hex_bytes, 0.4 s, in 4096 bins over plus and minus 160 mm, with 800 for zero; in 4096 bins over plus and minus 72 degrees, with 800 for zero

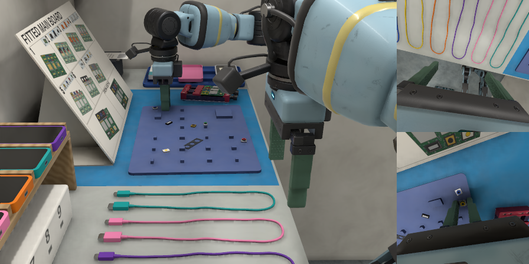R -85 407 1076, 1 100 1, 2 -1 100, 21. L 114 284 501, 0 100 0, -4 0 100, 110. Base. Camera 426, 0 41 91, 100 0 0

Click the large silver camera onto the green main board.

8008008008008007F7DD2800800800800800800000800800800
